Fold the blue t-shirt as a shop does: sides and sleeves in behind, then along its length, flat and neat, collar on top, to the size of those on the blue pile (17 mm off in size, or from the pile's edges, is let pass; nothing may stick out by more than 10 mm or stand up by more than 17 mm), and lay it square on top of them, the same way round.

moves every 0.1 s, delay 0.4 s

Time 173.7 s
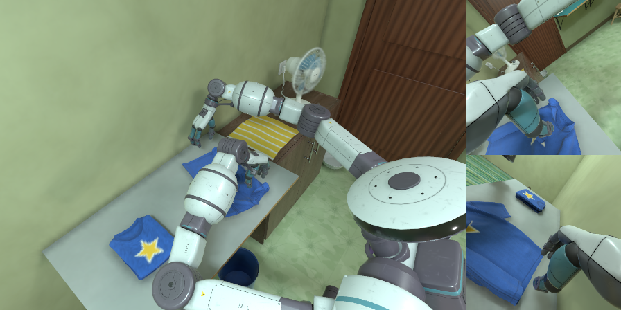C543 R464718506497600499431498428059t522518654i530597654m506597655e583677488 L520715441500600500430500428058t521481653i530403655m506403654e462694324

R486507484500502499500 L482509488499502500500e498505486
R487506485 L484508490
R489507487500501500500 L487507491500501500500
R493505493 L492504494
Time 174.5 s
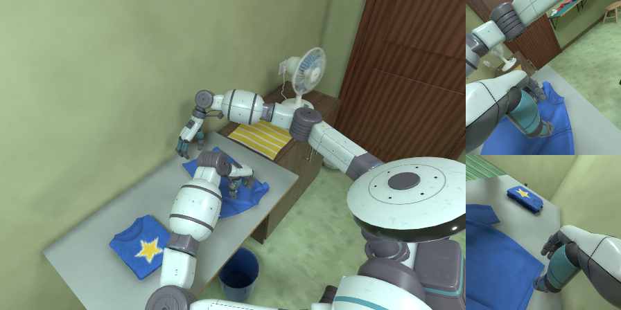C543 R452723492500600500427500431059t522518654i530597654m506597655e574678483 L505721430500600500427500431058t521481653i530403655m506403654e459698311

R502505500500501500500 L499505501t500496500
R503507501500502500500 L500508501500499500500t500489499i500506500m500503500
R504508502500502500500 L500508501t500499500i500501500m500502500
R505509502500502500500 L500509501t500502500
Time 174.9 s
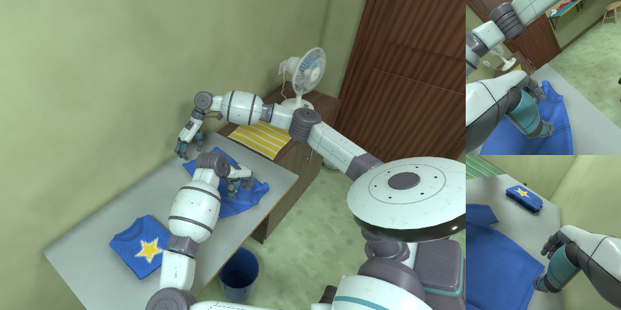C543 R451724491500600500427500431059t522518654i530597654m506597655e574678483 L505721430500600500427500432058t521481653i530403655m506403654e459699310

R505510502500502500500 L500510502500499500500
R505510502500502500500 L500511502
R504510502500502500500 L500511502500499500500
R505510502500502500500 L500511502500499500500
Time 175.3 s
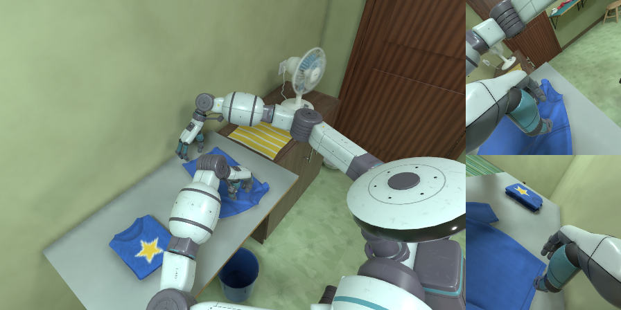C543 R452726491500600500426500433057t522519654i530597654m506596655e576680484 L505724430500600500428500431047t522474653i529408655m506405654e459700310

R505511502500502501500 L501511502500499501500
R505511502500502501500 L501510501500499501500e500501499
R505510502500502500500 L501510501500499500500e500501498
R504509502500502500500 L499509501
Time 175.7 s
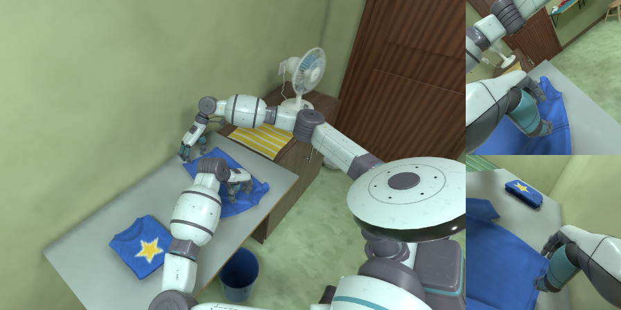C543 R454731492500600500424500435057t522519654i530597654m506596655e579682486 L505729431500600500429500430052t521478653i530406655m506405654e460703310

R503508501500502500500 L499509501500499500500
R503507501500502500500 L500508501
R503505501 L500506501500499500500
R502503501 L500503501
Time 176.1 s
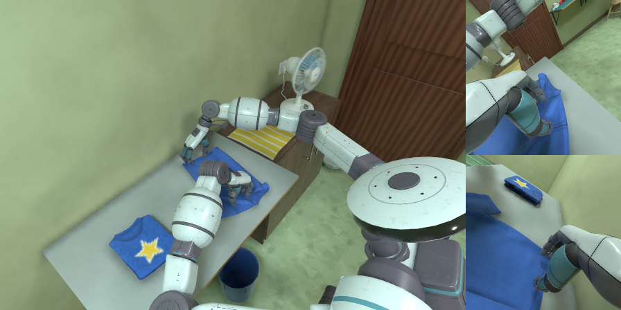C543 R457735493500600500422500437057t522519654i530597654m506596655e583684488 L505733432500600500430500429052t521478653i530406655m506405654e460704310

hold
hold
hold
R500501500 L500501500
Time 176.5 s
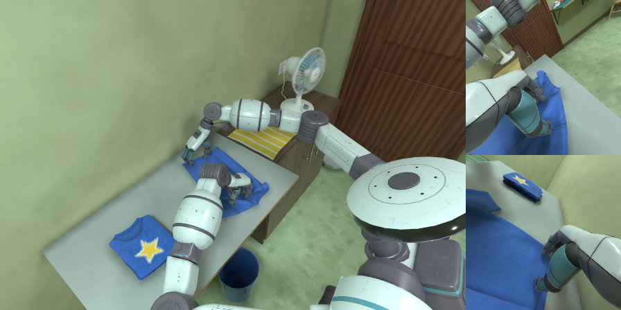C543 R458738494500600500420500439057t522519654i530597654m506596655e585685489 L505736432500600500430500428052t521478653i530406655m506405654e461705310

R500503500 L500503500
R500504500 L500504500
R500504500 L500504500
R500504500 L500504500
R500504500 L500504500
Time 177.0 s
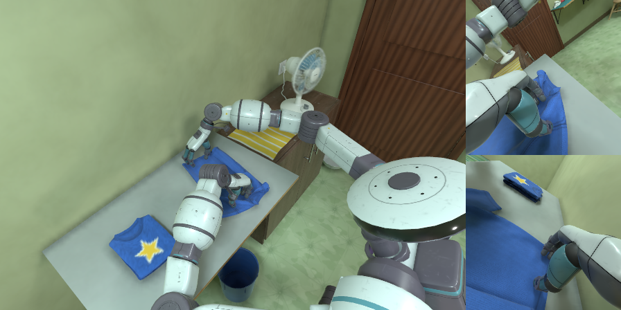C543 R458739494500600500420500439057t522519654i530597654m506596655e585686489 L505737432500600500431500428052t521478653i530406655m506405654e461706310

R500505500 L500505500
Rt500501500
L500504500i501499500m500500501
hold
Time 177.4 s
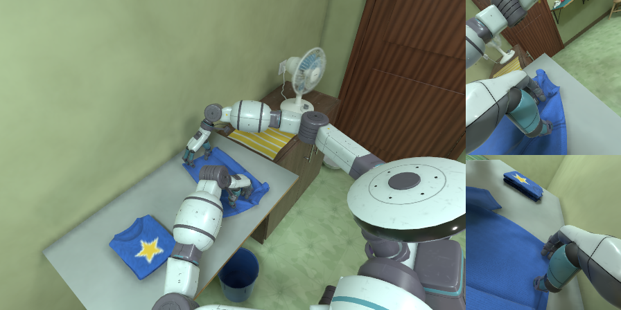C543 R458740494500600500420500439057t521519654i530597654m506596655e585686489 L505738432500600500431500428052t521478653i529406654m506405654e461707309

R500506501
Rt500501499i500499500
Li500498501m501499501
hold
R500505500t500502500
Lt501501500m500499500
Li500498500
R500505501t501504500i500497500m500497500 Lt500496500i500504500m500504500
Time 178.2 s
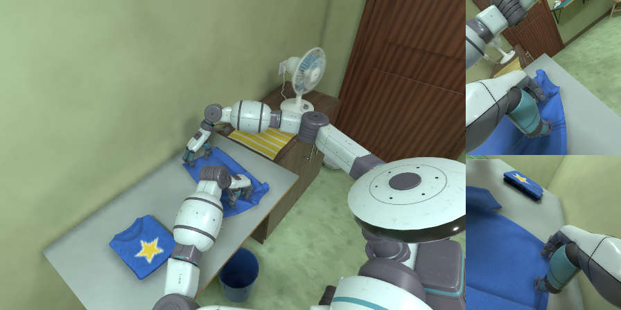C543 R458740494499600500420500439057t521519653i530596654m506596654e585686489 L505738432500600500431500428053t521479653i530406655m506406655e461707309

R501505502t500505500i500495500m500495500 L500504501t500495500i500506500m500505500
R502505502 L501504502t500495500m500505500
R502505503i500495500m500495500 L501504503t500496500i500506500m500505500
R502505503t500504500i500496500m500495500 L501505503t500496500i500506500m500505500
R502505503i500496500m500495500 L501505502t500496500i500506500m500505500
R502506503t500503500i500496500m500495500 L501504502t500495500i500507500m500505500
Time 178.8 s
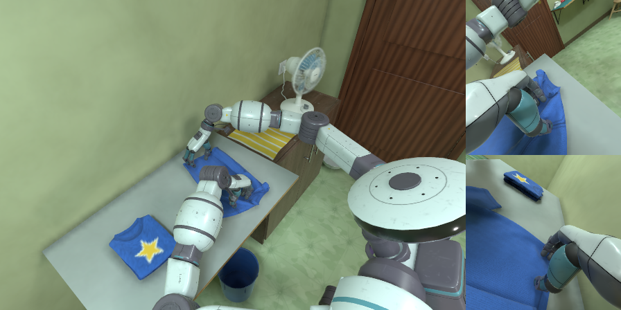C543 R458740494499600500420500440051t521521653i530593654m506593654e585686489 L505738433500600500431500428046t521476653i530409655m506409655e461707309

R502505503t500503500i500496500m500495500 L501504502t500495500i500507500m500505500
R502505503i500496500m500495500 L501505502t500495500i500507500m500505500
R502506503t500503501i500496500m500495500 L501505502t500495500i500507500m500505500
R502505502t500503501i500495500m500495500 L500505502t500495500i500508499m500505500
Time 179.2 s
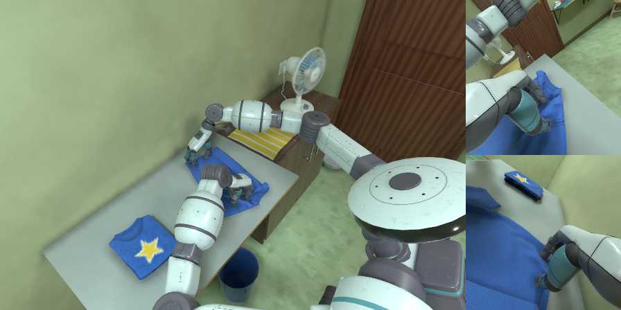C543 R459740494499600500420500439042t521525653i529589654m506587654e586686489 L506738433500600500431500428037t521472653i530415655m506415654e461707310

R502505503t500503500m500495500 L500505502t500495500i500508499m500505500
R502506503t500504500i500495500m500495500 L500504503t500494500i500507500m500505500
R502506503t500504500i500495500m500495500 L501504503t500494500i500505500m500505500
R502505503i500495500m500495500 L501505502t500494500i500506500m500505500
